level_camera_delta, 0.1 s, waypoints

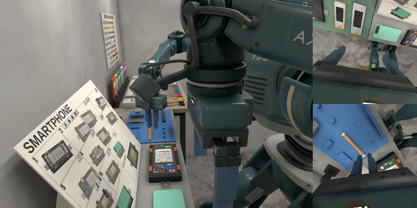R -32 364 745, 0 100 -1, 90 -1 -44, 17. L 65 197 247, 0 100 0, -1 0 100, 110. Base. Camera 1248, -2 35 94, 100 5 0

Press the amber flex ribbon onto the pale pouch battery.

R486519537500448501500 L500499501 B500500500
